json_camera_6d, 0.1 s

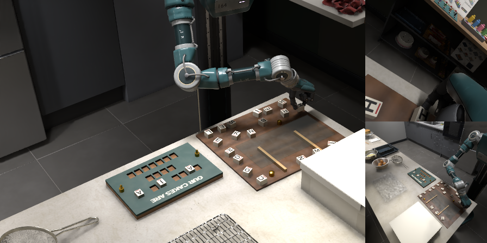R 438 -64 2182, 8 82 56, 87 -33 36, 12, tips 15 26 124, 15 64 125, 6 43 72, -10 40 63, -22 40 57. Base. Camera 1268, -7 -82 -57
{"arm": {"position": [0.438, -0.064, 2.182], "rotation": [-0.478, -0.463, 0.746, 0.875, -0.327, 0.357], "gripper": 0.012, "thumb": [0.015, 0.026, 0.124], "index": [0.015, 0.064, 0.125], "middle": [0.006, 0.043, 0.072], "ring": [-0.010, 0.040, 0.063], "little": [-0.022, 0.040, 0.057]}, "base": [0.000, 0.000, 0.000]}

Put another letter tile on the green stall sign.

{"arm": {"position": [0.423, -0.087, 2.157], "rotation": [-0.440, -0.485, 0.756, 0.895, -0.309, 0.323], "gripper": 0.000, "thumb": [0.016, 0.040, 0.120], "index": [0.017, 0.052, 0.122], "middle": [0.006, 0.043, 0.069], "ring": [-0.010, 0.040, 0.060], "little": [-0.021, 0.041, 0.055]}, "base": [0.000, 0.000, 0.000]}
